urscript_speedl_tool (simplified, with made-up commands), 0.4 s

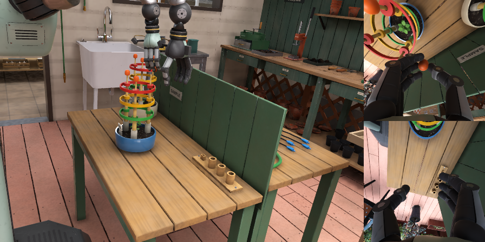R -1 280 1082, 0 100 0, 62 0 79, 62, tips 0 -41 145, 23 39 147, 0 39 147, -23 39 147. L -91 293 1326, 14 99 -4, 24 1 97, 16, tips 0 15 144, 23 -10 144, 0 -19 147, -23 -10 144. Base. Camera 1363, 4 38 93, 100 -10 0

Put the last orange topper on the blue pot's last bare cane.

right: speedl(in_tool([-0.001, -0.001, 0.000, 0.00, 0.00, 0.00]), a=5)
right: rq_move(129)
right: set_thumb([0.000, 0.000, 0.000])
right: set_index([0.000, 0.000, 0.000])
right: set_middle([0.000, 0.000, 0.000])
right: set_ring([0.000, 0.000, 0.000])
left: speedl(in_tool([-0.019, -0.125, -0.046, 0.36, 0.09, 0.92]), a=5)
left: rq_move(253)
left: set_thumb([0.000, 0.010, 0.003])
left: set_index([0.000, -0.003, 0.001])
left: set_middle([0.000, -0.007, 0.003])
left: set_ring([0.000, -0.005, 0.003])
set_base([0.000, 0.000, 0.000])
